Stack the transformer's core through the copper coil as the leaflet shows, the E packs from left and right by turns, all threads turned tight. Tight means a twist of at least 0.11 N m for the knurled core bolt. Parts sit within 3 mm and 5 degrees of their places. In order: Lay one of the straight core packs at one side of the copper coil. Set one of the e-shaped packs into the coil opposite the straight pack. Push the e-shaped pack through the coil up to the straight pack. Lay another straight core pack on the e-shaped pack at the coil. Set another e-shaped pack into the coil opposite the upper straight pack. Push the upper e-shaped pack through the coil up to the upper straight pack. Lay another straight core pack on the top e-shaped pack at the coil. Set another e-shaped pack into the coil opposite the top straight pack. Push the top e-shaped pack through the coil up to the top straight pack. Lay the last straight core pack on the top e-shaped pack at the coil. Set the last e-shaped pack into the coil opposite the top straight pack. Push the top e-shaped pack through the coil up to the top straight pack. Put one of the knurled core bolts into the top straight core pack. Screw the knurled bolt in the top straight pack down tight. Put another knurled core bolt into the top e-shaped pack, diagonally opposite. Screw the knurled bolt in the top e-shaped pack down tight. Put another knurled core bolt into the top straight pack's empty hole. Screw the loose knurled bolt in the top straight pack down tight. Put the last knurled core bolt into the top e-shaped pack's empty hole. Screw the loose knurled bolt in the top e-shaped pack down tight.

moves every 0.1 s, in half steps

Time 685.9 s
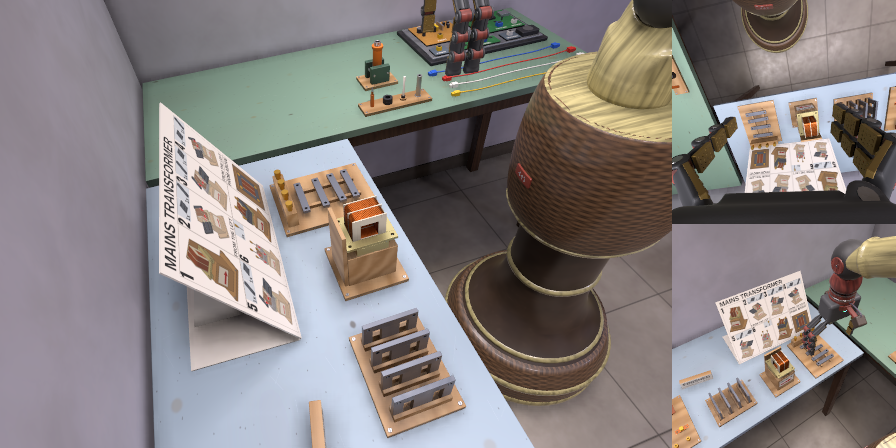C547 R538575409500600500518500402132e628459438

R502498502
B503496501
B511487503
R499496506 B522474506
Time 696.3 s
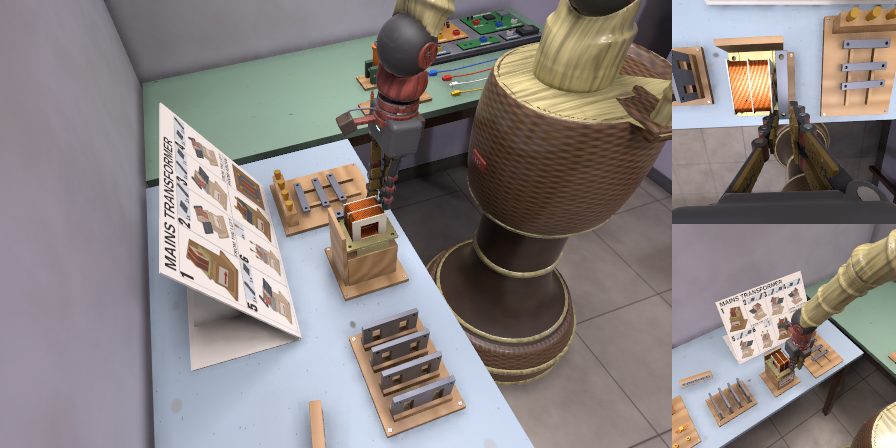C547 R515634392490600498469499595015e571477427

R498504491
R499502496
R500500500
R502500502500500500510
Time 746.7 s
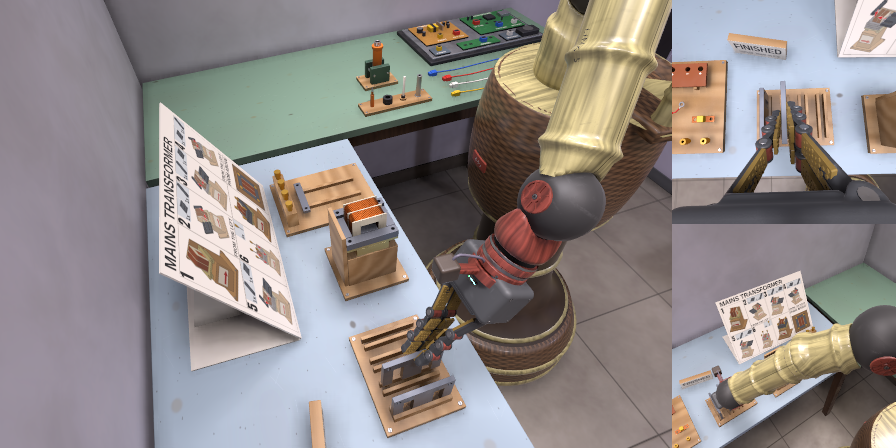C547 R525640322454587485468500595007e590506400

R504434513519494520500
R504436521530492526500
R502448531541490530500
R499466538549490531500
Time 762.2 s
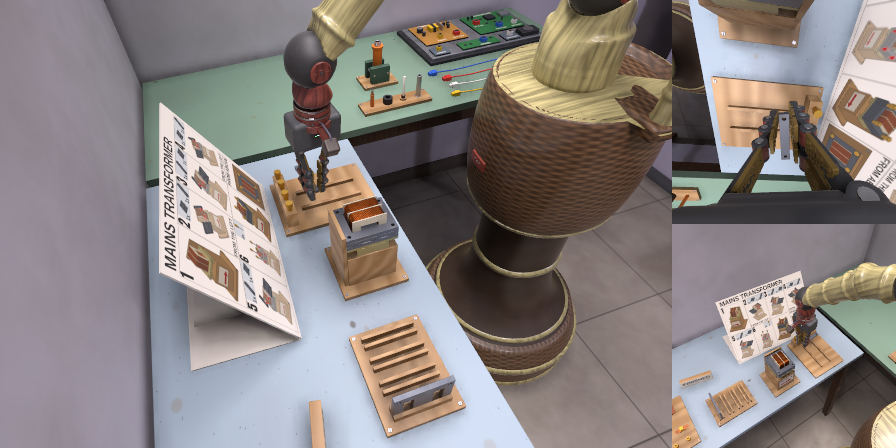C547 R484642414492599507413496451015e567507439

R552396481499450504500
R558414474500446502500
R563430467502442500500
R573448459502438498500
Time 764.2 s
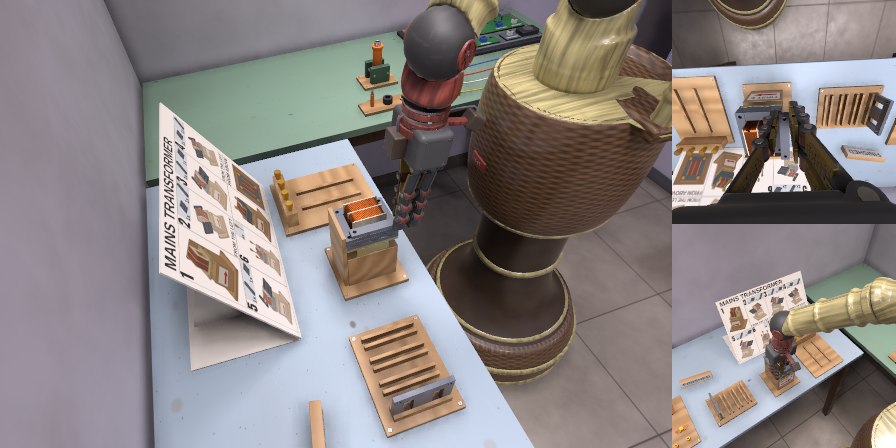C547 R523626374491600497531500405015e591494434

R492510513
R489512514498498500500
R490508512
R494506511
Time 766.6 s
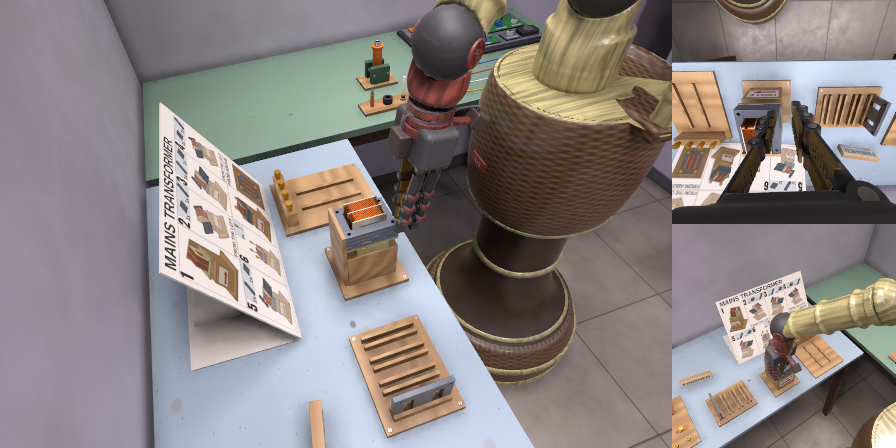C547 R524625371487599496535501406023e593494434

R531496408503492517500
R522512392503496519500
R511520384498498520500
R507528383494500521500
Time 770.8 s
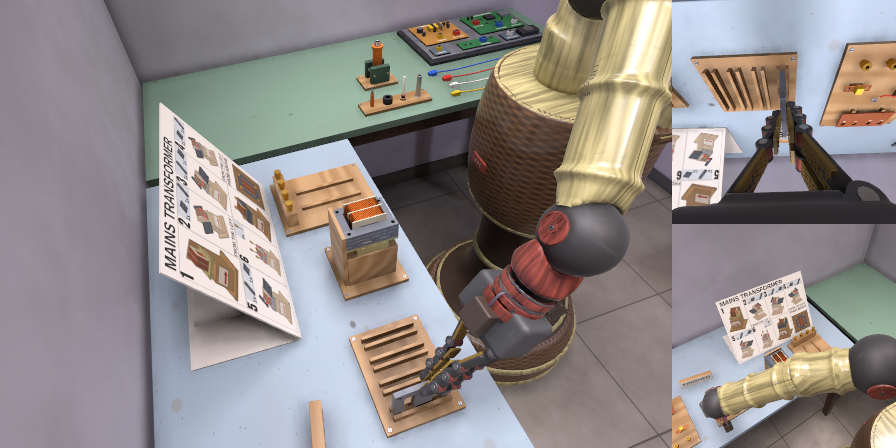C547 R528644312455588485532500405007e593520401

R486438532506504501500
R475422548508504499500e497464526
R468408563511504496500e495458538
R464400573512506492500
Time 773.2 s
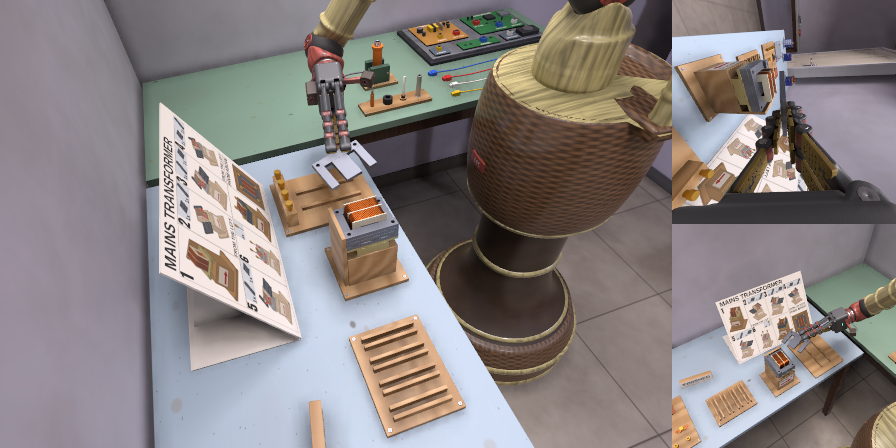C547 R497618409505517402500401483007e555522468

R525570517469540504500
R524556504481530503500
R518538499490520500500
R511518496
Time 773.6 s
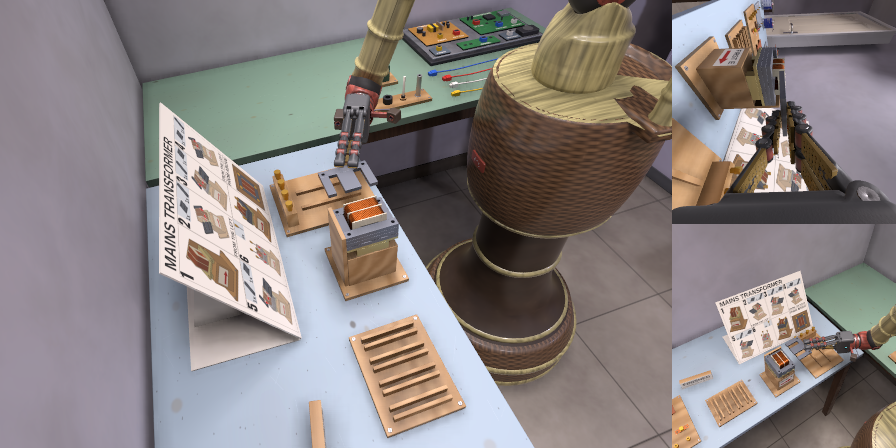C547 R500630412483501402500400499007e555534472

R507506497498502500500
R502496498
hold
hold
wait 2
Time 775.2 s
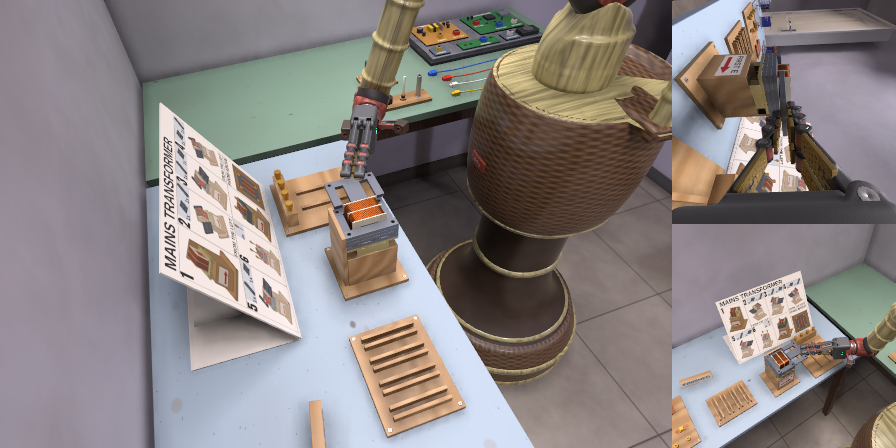C547 R503633406482499402499400501007e554536469

R499502482
R505498483
R510496479
R513496476
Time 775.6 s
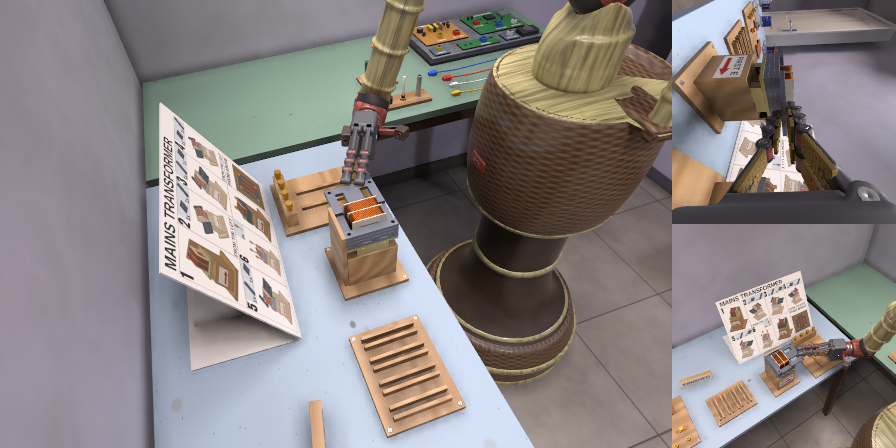C547 R503634402482499402499400501007e554537467

R513496474
R513496476
R510496481498500500500
R508496487
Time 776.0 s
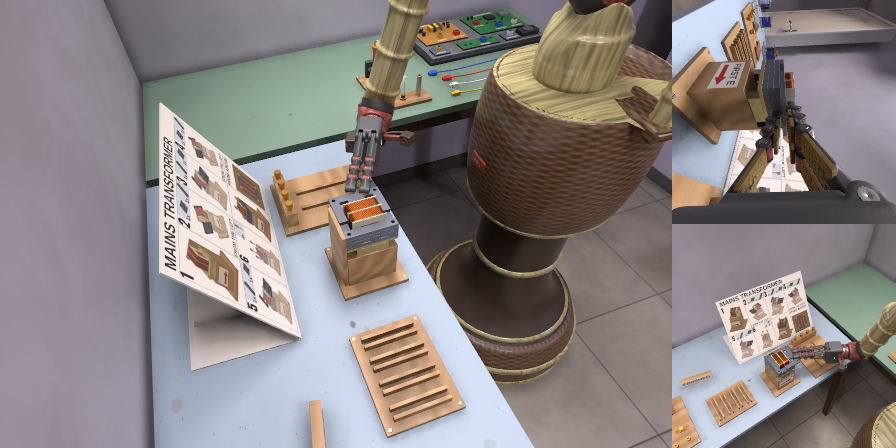C547 R505634397481499402499400501007e554536463

R505496493
hold
Re467498502
Re471498501
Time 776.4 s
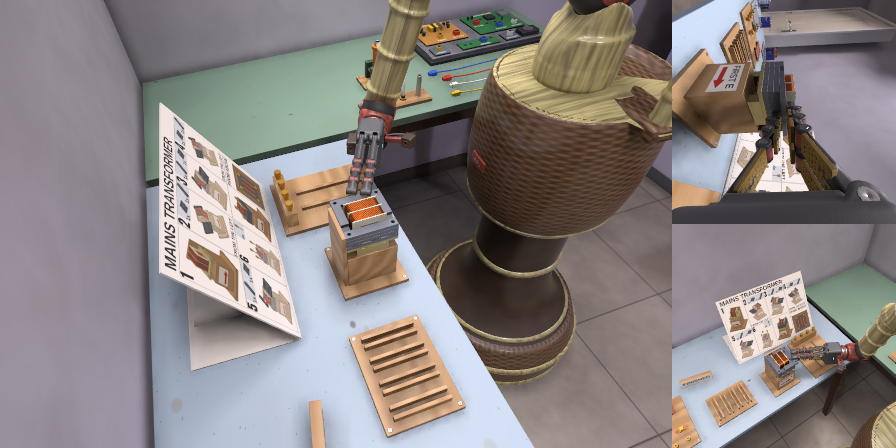C547 R505634396481499402499400501007e554536463

hold
R502496502498500502500
hold
hold
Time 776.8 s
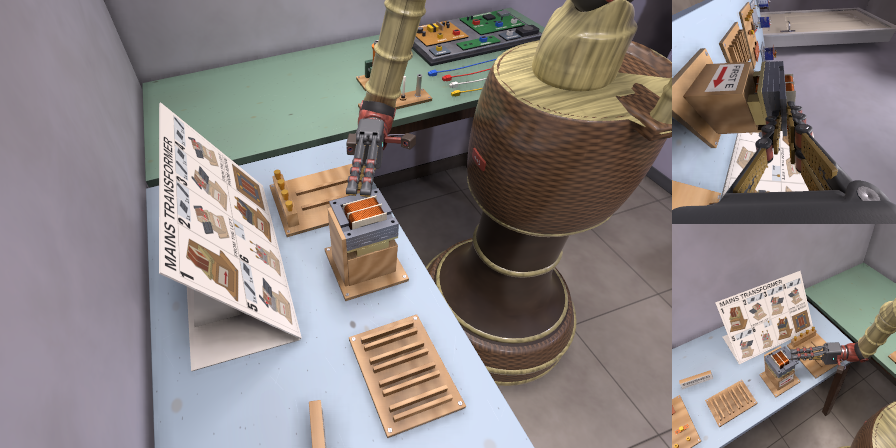C547 R505634396481498402499400502007e551536463

R502496500500500500510
R502496500500498500507
hold
hold
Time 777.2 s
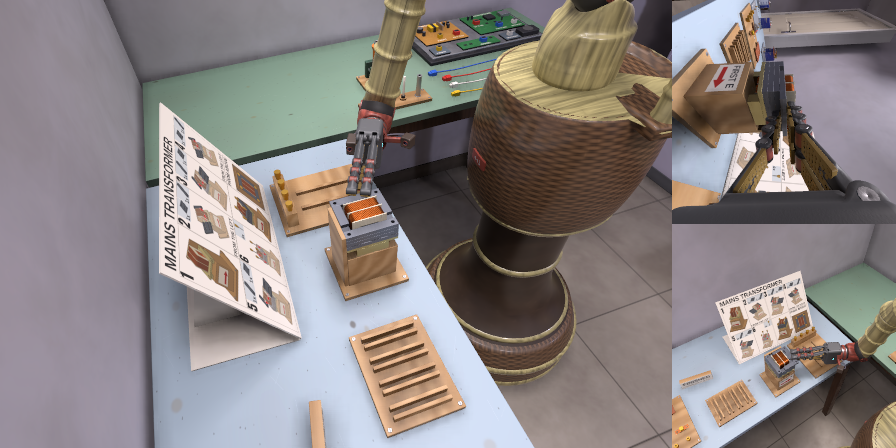C547 R505634396482499402499400502007e551535463

hold
hold
R501496504
R495496513
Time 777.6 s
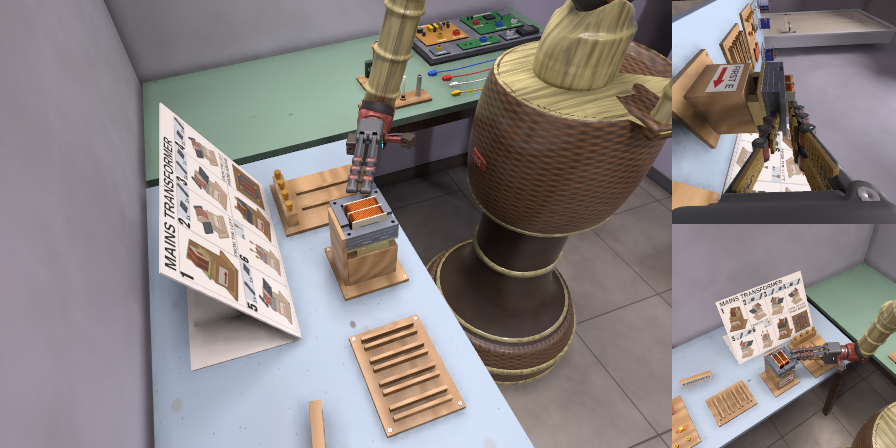C547 R506634396482498402499400502015e551535463

R490496523
R485496526
R483494523
R485486514
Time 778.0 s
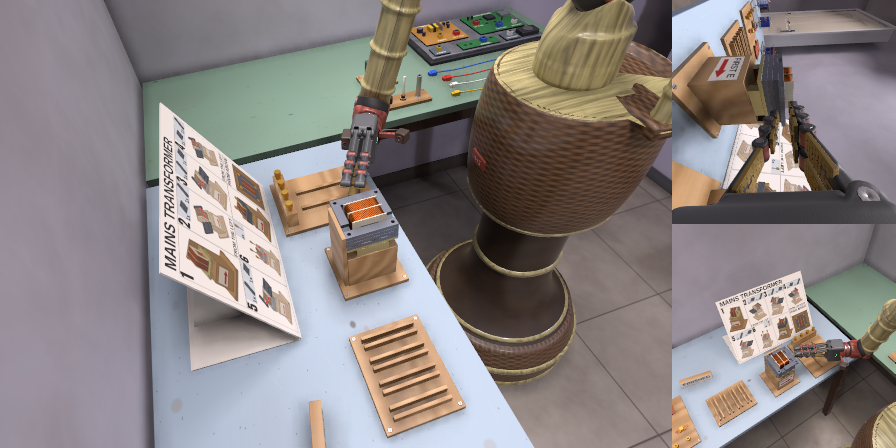C547 R502633401482498402499400502015e550536466

R492478499
R501482484
R507490473
R509496471
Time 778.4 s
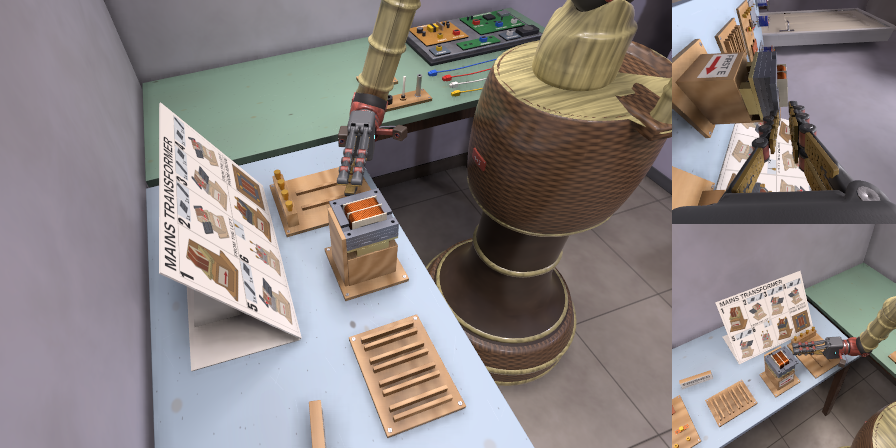C547 R502631399482498402499400502015e551534464

R511496476
R510498481
R506498487
R505498493
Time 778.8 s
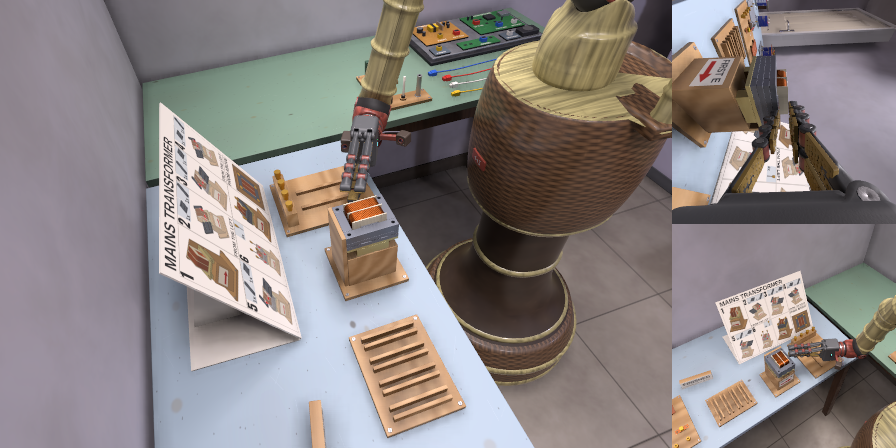C547 R503631395482498402499400502014e551533462

hold
hold
R504494511
R504490525502498502509
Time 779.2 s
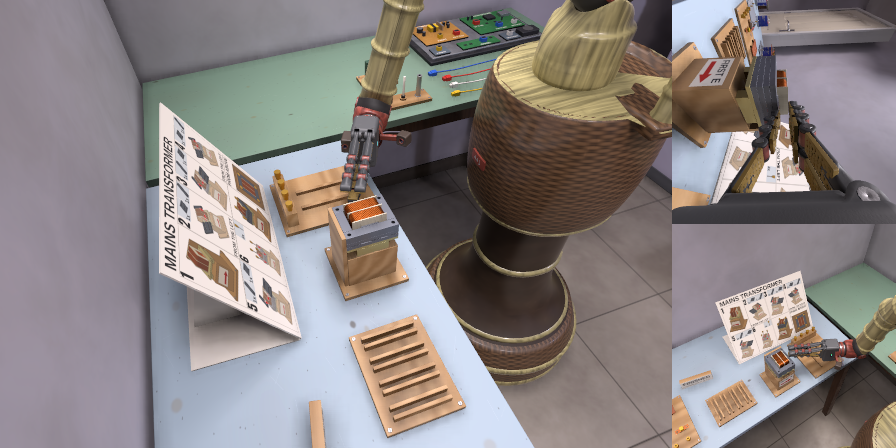C547 R503631395482498402499400502015e551533462

R491494527508488512500
R476502522516474523500
R458508519532456538500
R449512521545444551500
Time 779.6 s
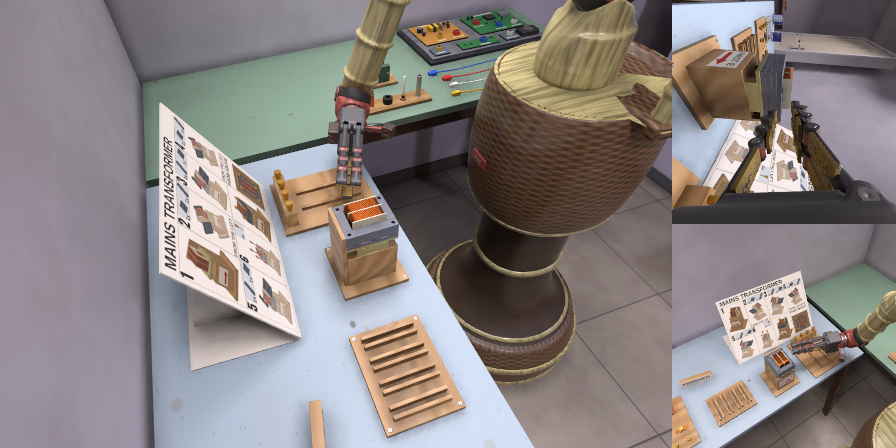C547 R499632399498508400515401492024e548533465

R445508522556438561500
R448508519559434564500
R450506515563434565500
R450510515565434565500
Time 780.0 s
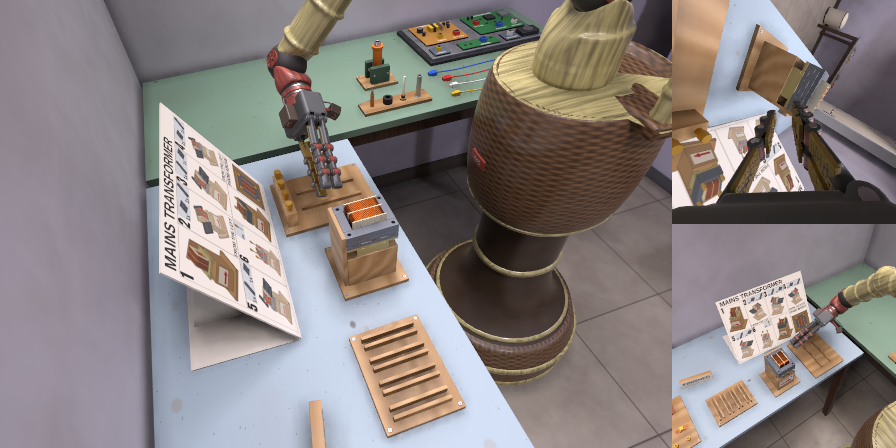C547 R488634404528551419562426475023e545526460

R451510513563434565500
R453512514562432562500
R453514514560432562500
R455516514556432559500e524486435
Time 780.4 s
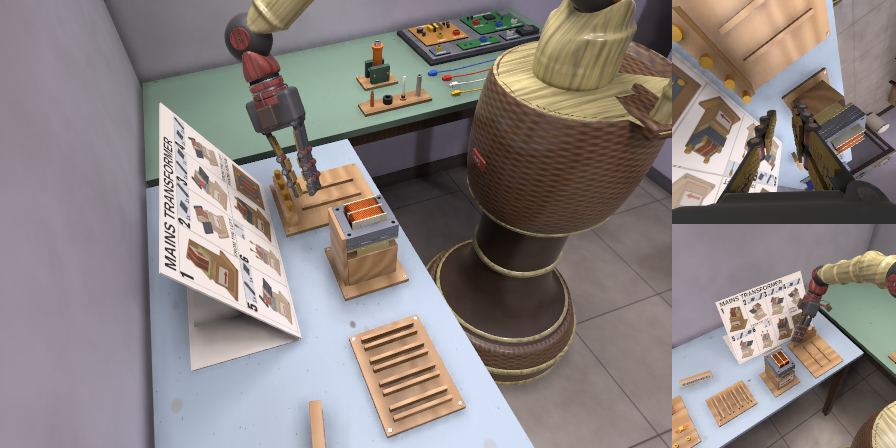C547 R477638407525590464595470491023e548518447

R461516515547436551500
R467514514539444542500
R475508512527458529500
R486508508517474517500
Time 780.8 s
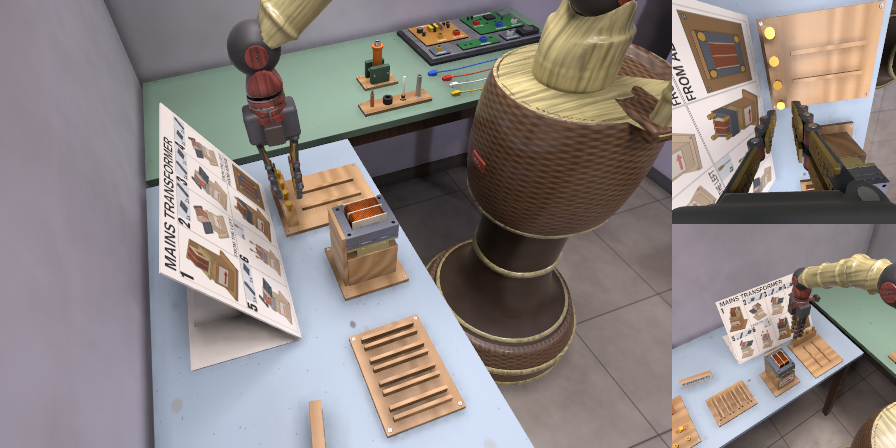C547 R469641409504600496597497526023e553516439

R497504506508488510500
hold
hold
hold
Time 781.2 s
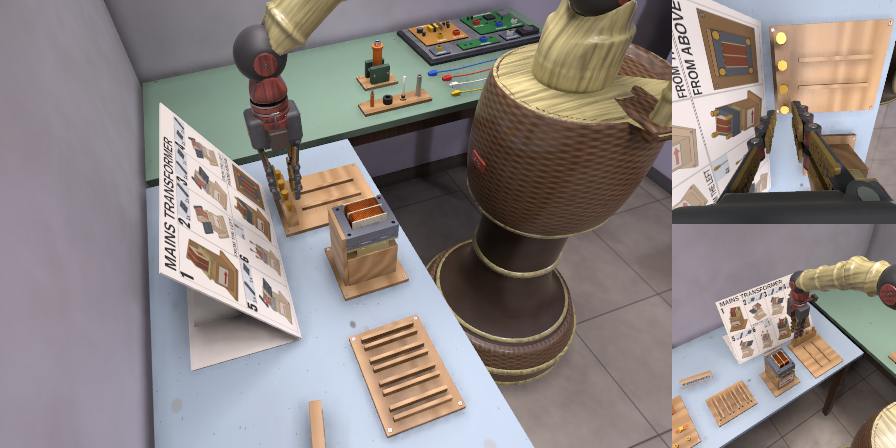C547 R469642410500600500595500531023e554516438

hold
hold
R503498505
hold
R501498504
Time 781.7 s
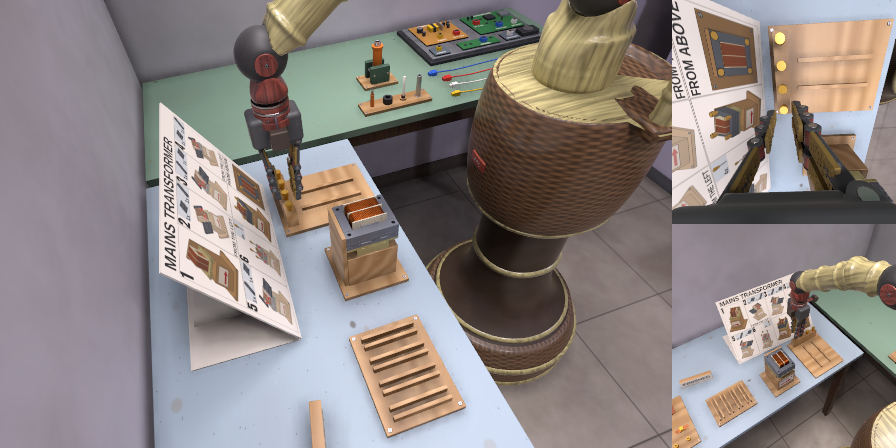C547 R469642410500600500595500531023e554516438

R502498502
hold
hold
R502510502500498500500
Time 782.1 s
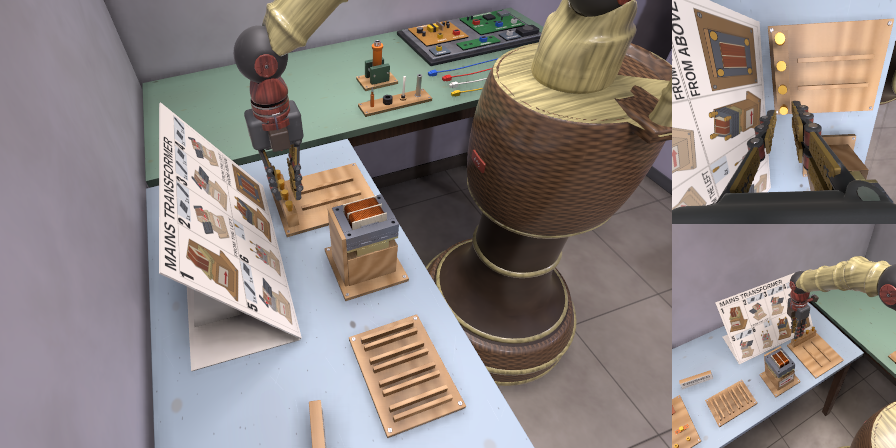C547 R469642410500600500595500531023e554516438

R500522502
R500528502
R500520500
R502512502
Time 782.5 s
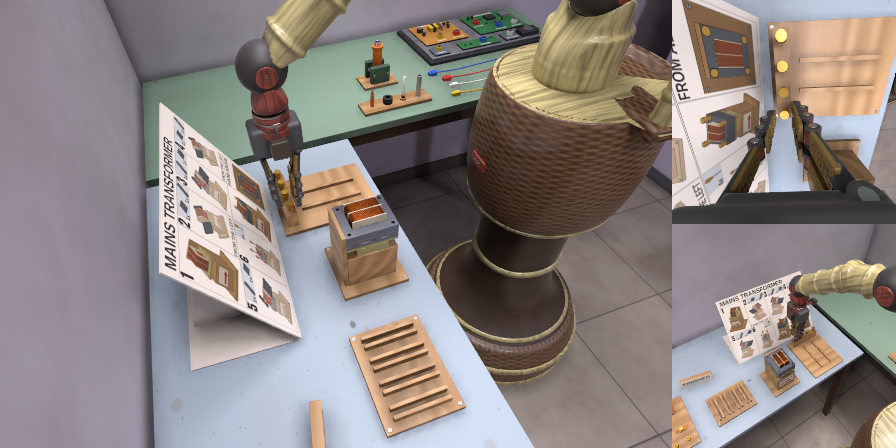C547 R468648410500600500595500531023e552519437

R502504502
R502500502
hold
R502498502500500498484
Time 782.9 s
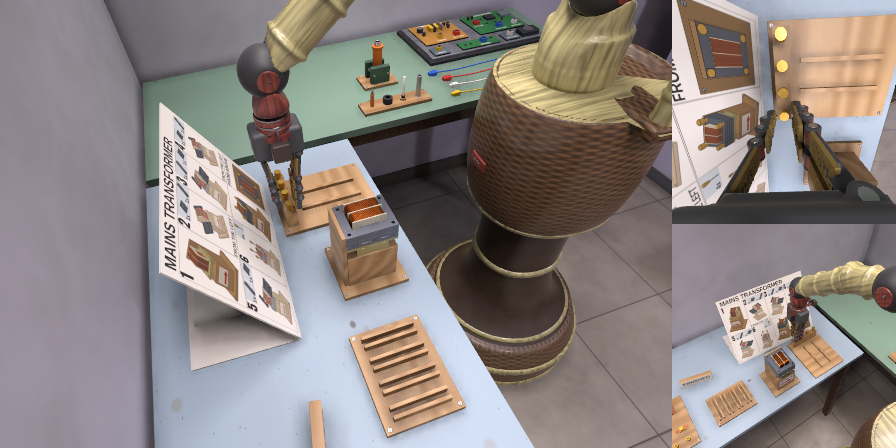C547 R468649410500600500595500531023e552520437

hold
R502496502
hold
hold
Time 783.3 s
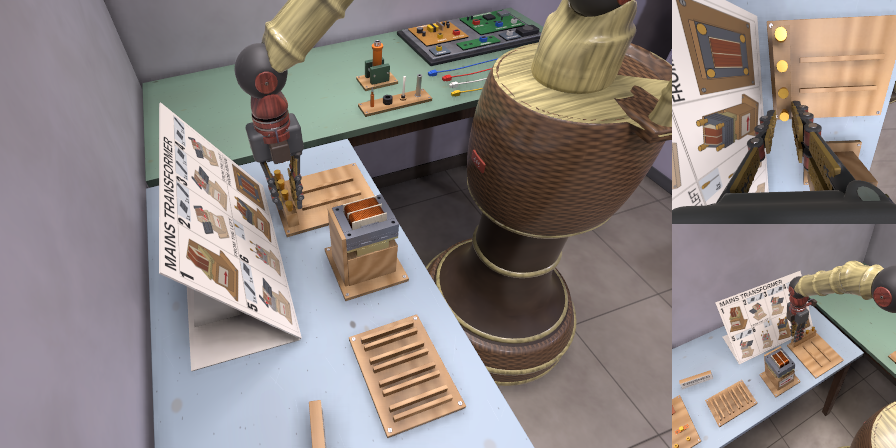C547 R468649410501600500595499531022e551520437

hold
hold
hold
hold
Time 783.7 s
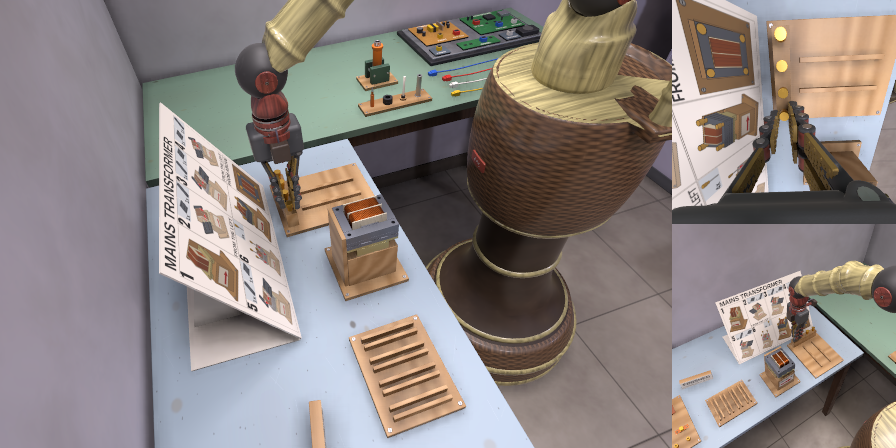C547 R469649410501600500595499531013e551520437

hold
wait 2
R502486502
R502470502
R502448502
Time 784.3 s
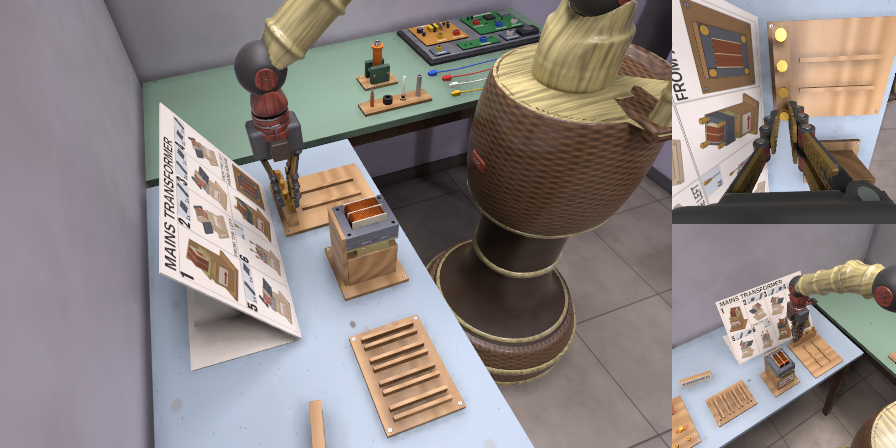C547 R468647410501600500595499531012e552519437

R504434501498502500500
R514432488498510500500
R523438474500518502500
R539432454500528502500
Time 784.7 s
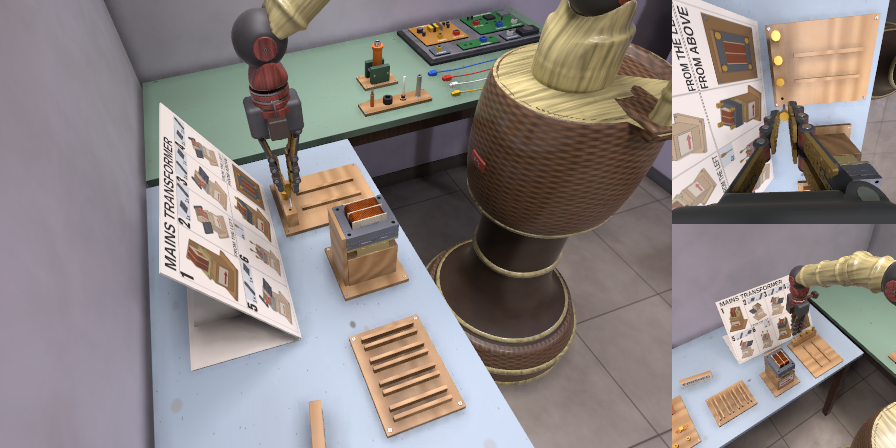C547 R471634407500600500597500525012e557511438

R550420440500534502500
R556412429498536502500
R559412423496536501500
R557418423496532501500
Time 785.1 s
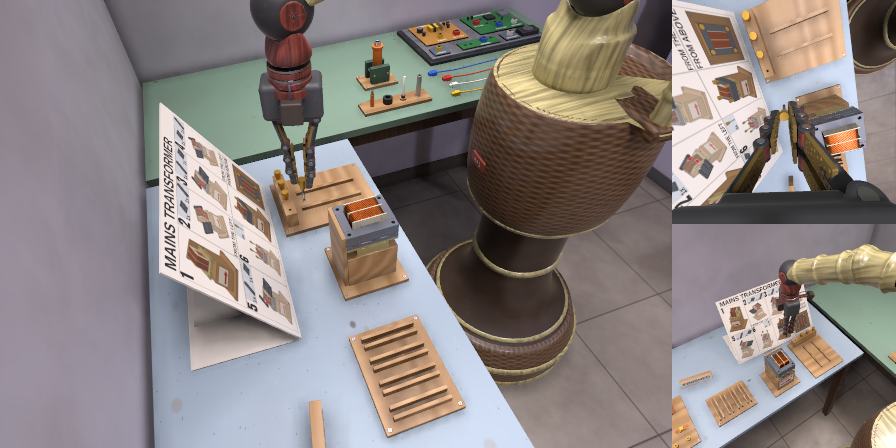C547 R481618393497600499600503501012e569502435

R557426423496526501500
R557448425496522499500
R556470429496518497500
R552498440499512496500
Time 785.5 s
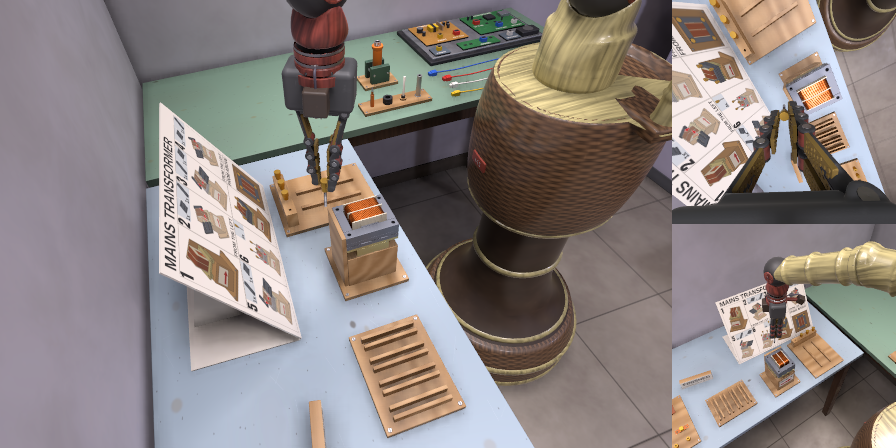C547 R492607378496600498599504484012e577496432

R546518451501508494500
R534526470503506492500
R524522482
R513510494
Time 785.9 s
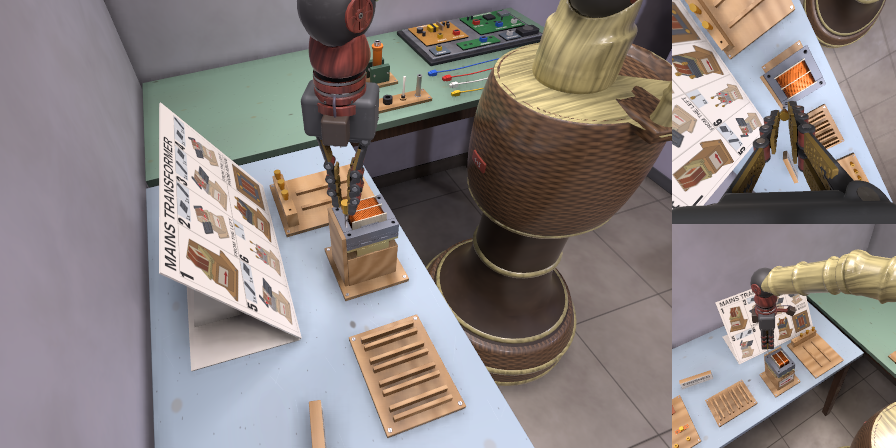C547 R499612370500600500598500480012e576498427

Re498524498
Re498524498
hold
hold
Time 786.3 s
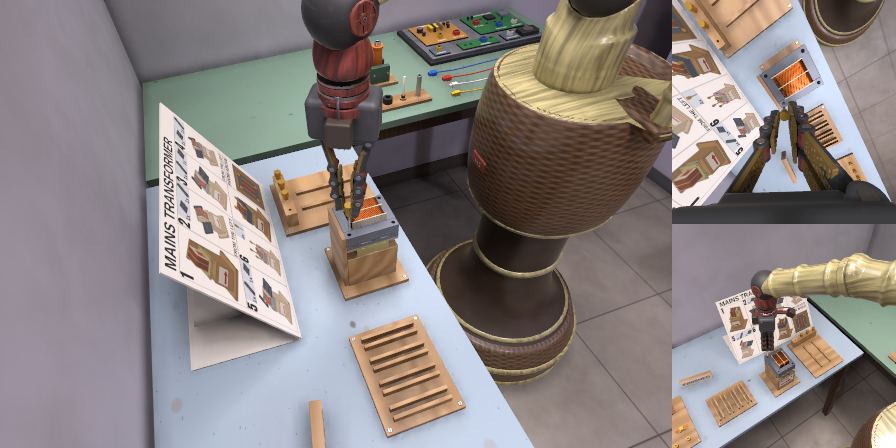C547 R500612370500600500598500480012e577499428

hold
hold
R500504502500500500500
R500510502
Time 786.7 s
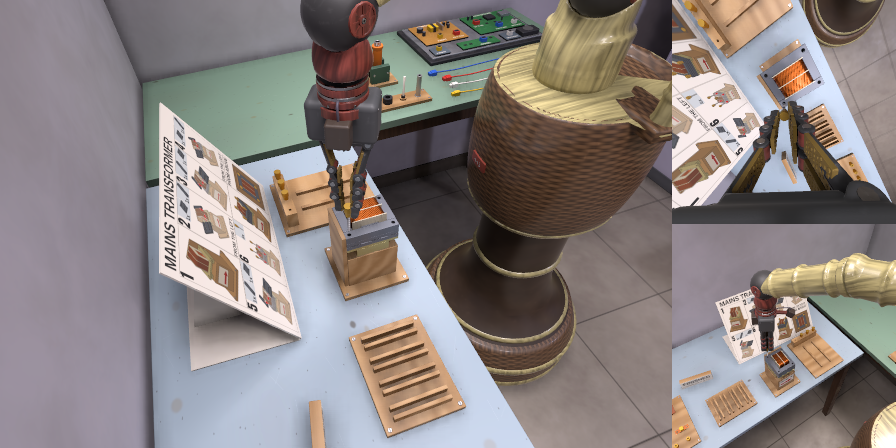C547 R500613369500600500598500480012e577499427

R500512502
R500506500500500500500
R502506502
R504506503
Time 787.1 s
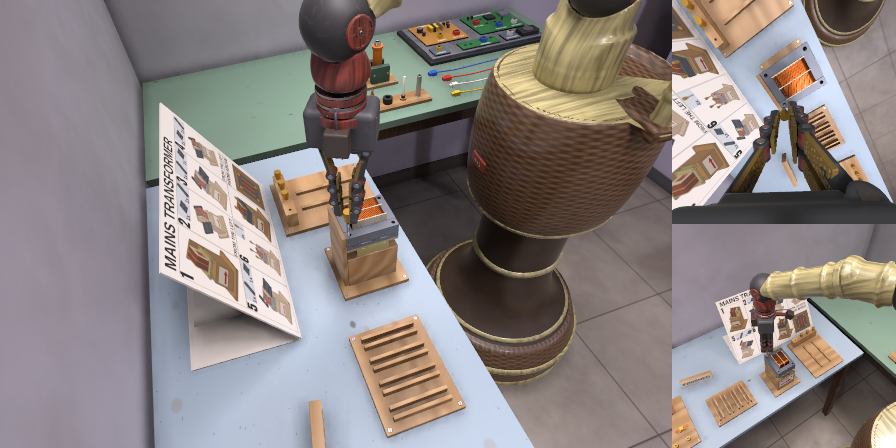C547 R499615369500600500598500480012e576501427

Re493516495
R502498502
hold
hold
hold
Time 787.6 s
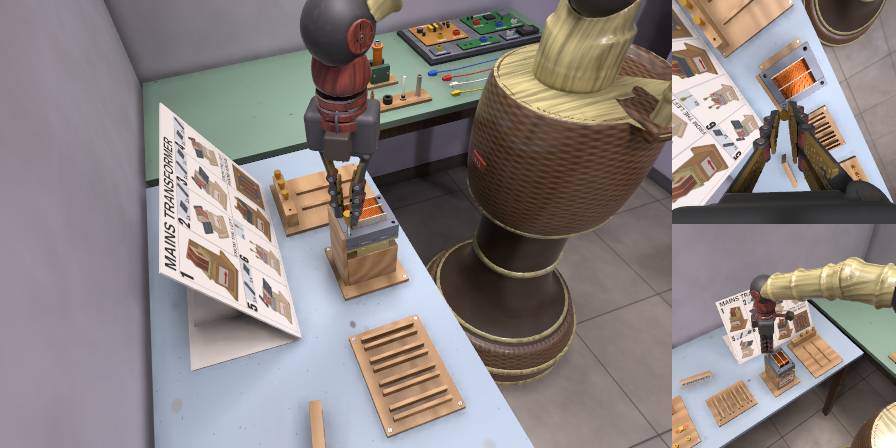C547 R500616369500600500598500480012e576501427

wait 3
R502504502
R502512502
R502520502
R502518502
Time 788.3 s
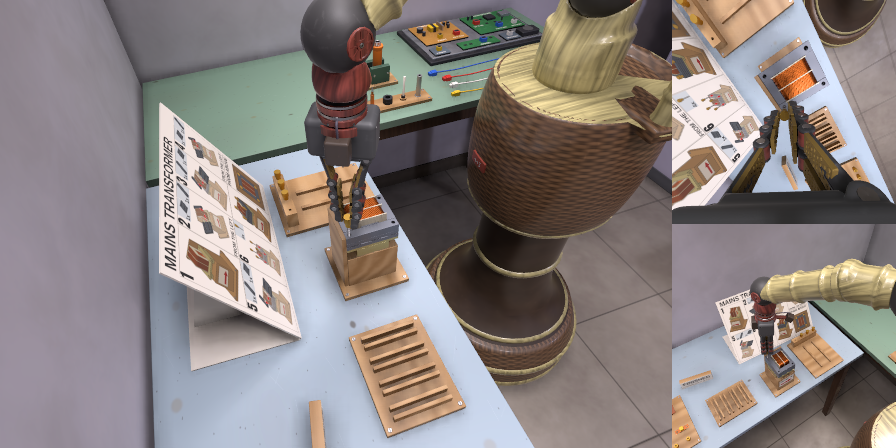C547 R500619369500600500598500480012e575502426

R502518502
R501514504
R501510504
R502506502
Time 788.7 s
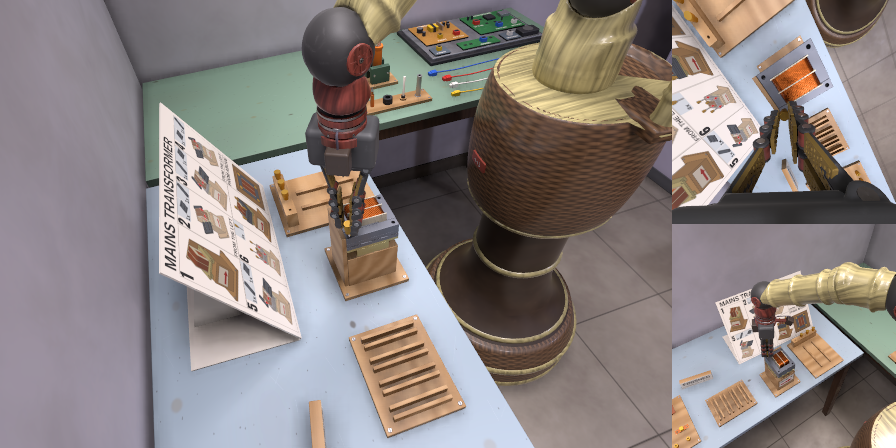C547 R499623369500600500598500480012e574504425

hold
hold
hold
R502498502500550500500
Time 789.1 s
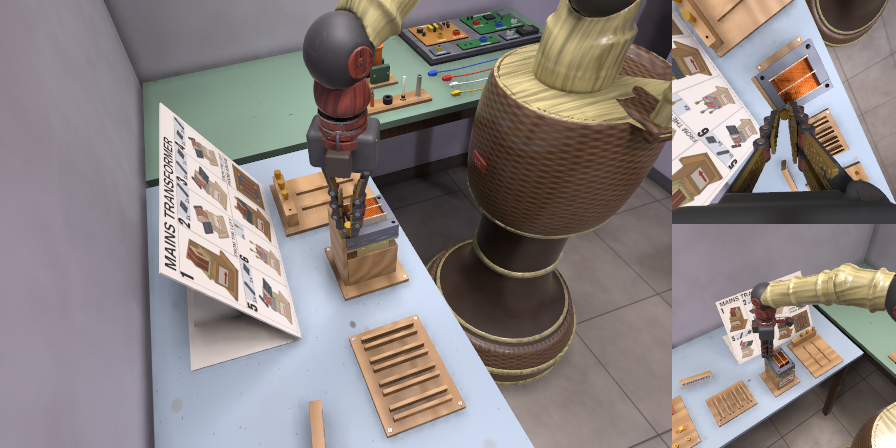C547 R500623369500600500598500480012e574504425

R504498503500598500500
R504498503500624500500
R504498503500624500500
R504498503500626500500
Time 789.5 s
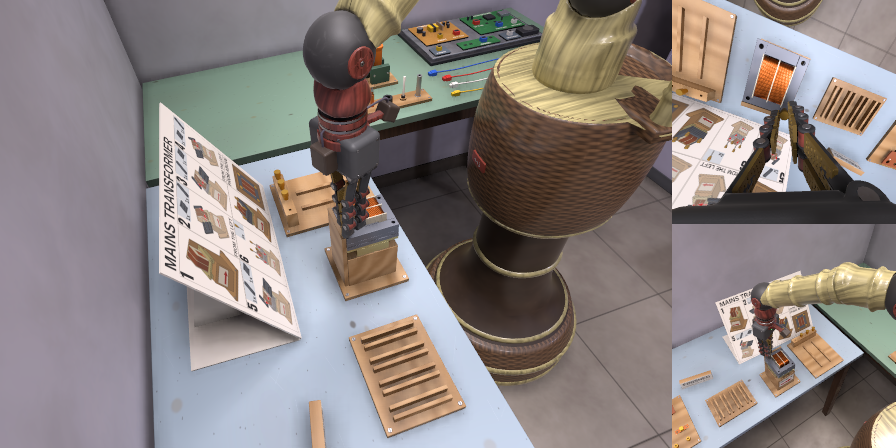C547 R500623369500600500557500418012e574503425

R504498501500626500500
R502496500500626500500
R502496500500624502500
R502496500500624502500
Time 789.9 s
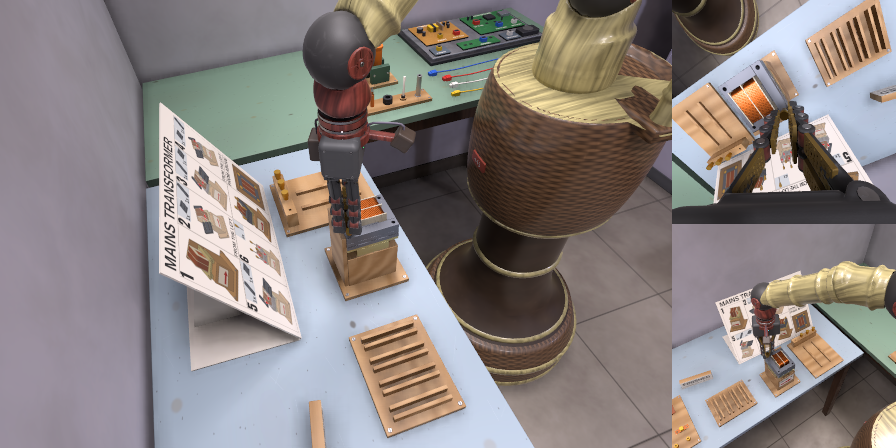C547 R500623370500600501472501404012e573503425

R502496500500624502500
R502496500498626500500
R502496500498626500500
R502496500498626502500
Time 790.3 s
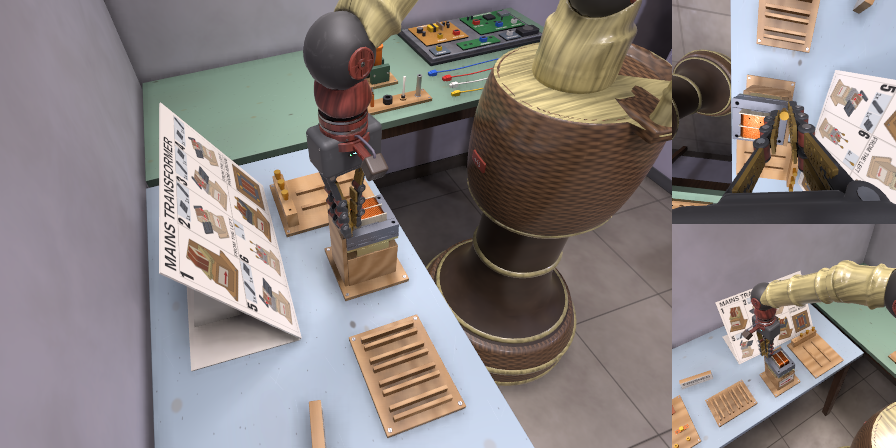C547 R500623370501600501408501461012e573502424

R502496500500624502500
R502496500500624500500
R502496502500620500510
R502496502500590500508
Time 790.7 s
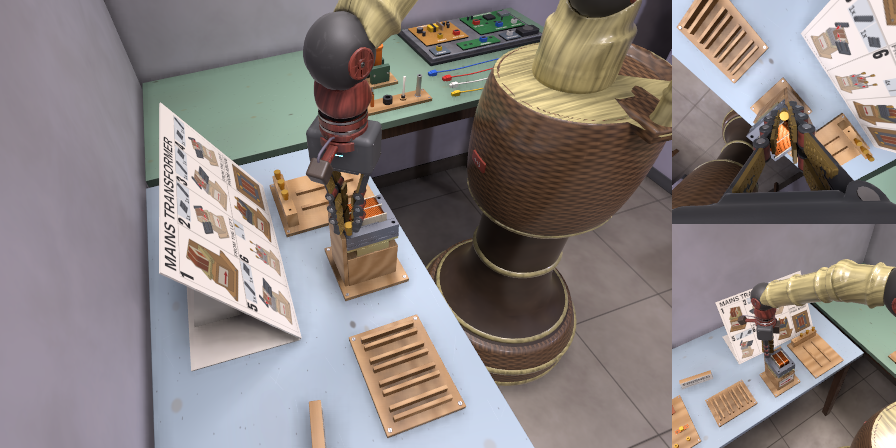C547 R500624369501600501411500545012e573501424

R502496502500552502500
R502496502500514500500
R502496502500480500500
R502496502500436500500
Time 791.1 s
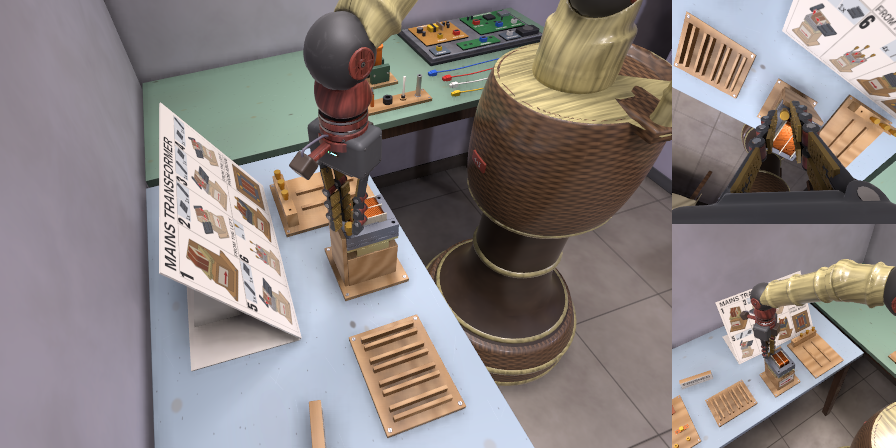C547 R500623369501600501419500559020e572501424

R502494502500400500500
R502494502498382500500
R502494502498378500500
R502496502500376500500
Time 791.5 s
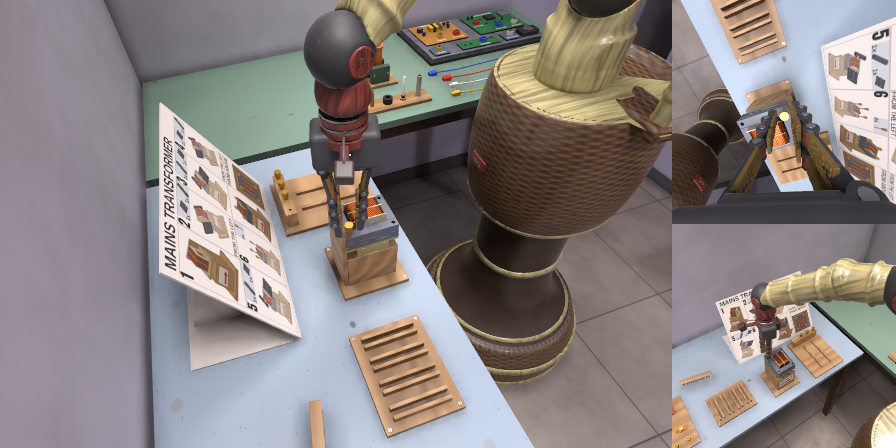C547 R500623369500600500401500487020e572500424

R502496502500376500500
R502498502500376500500
R501496504500376500500
R501496504500376500500
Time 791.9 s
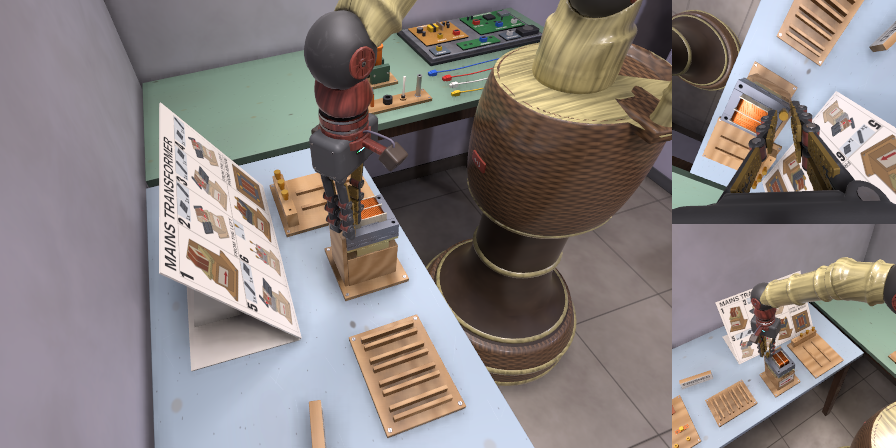C547 R500623369500600501447501415020e572500424

R502496502500378500500
R502496502500378500500
R502494502500376500500
R502496502500376500500
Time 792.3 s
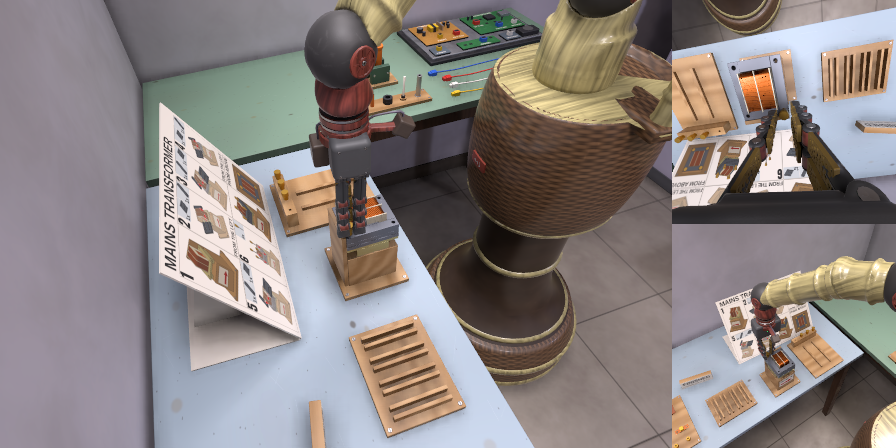C547 R500623369500600500530500405020e572499424

R502496502500376500500
R502498502500376500500
R502496502500378500500
R502496502500378500500
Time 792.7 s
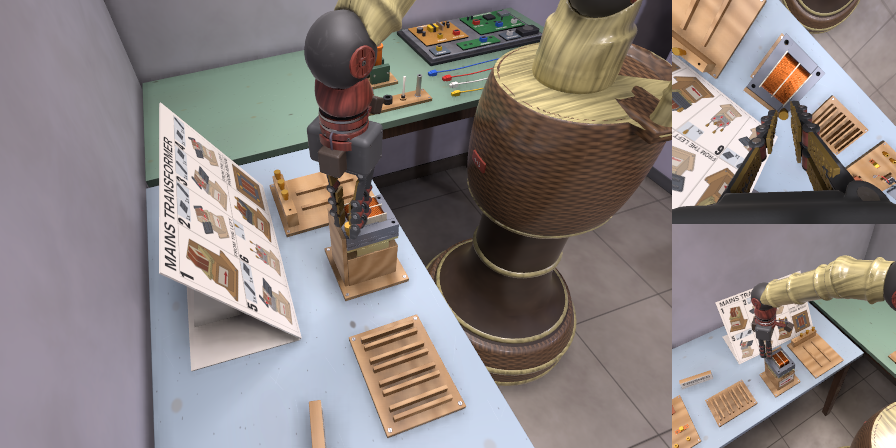C547 R500623369500600500592500462020e572498423

R502496502500376500500
R502498502500376500500
R502498502500376500500
R502496502500378500500
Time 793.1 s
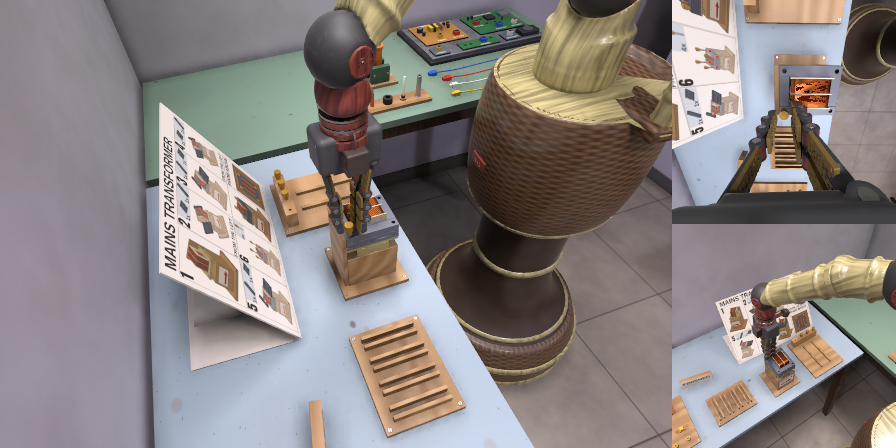C547 R500623369500600500589500546020e571498423

R502496502500378500500
R502496502500376500500
R502498502500376500500
R502498502500376500500
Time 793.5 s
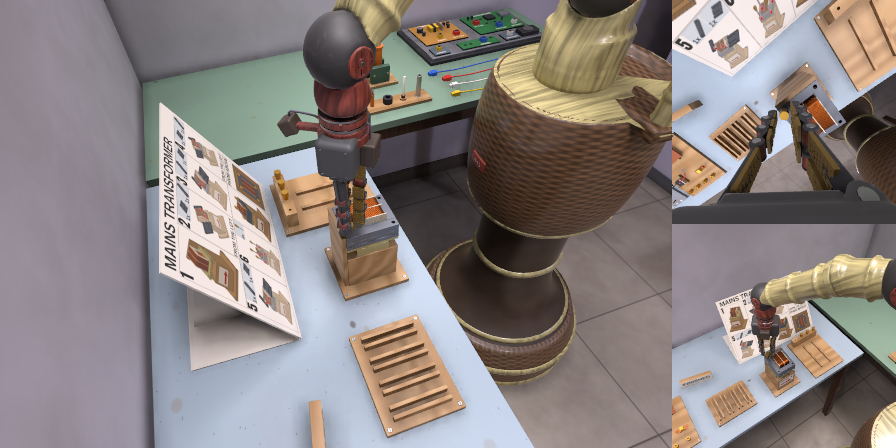C547 R500623369500600501522499598020e571497423

R504498503500384500500
R502500502500414500500
R502502502500450500500
R502502502500478500500
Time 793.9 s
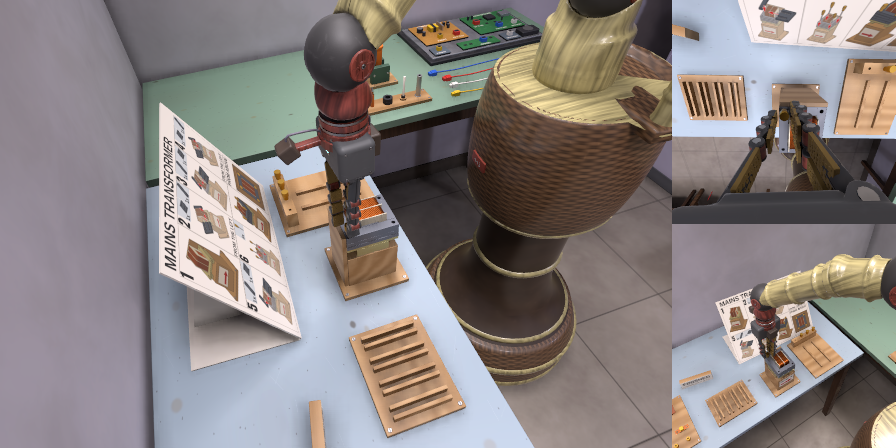C547 R500624369500600501461499592020e571497422

hold
hold
R501496504498502500487
R501494504
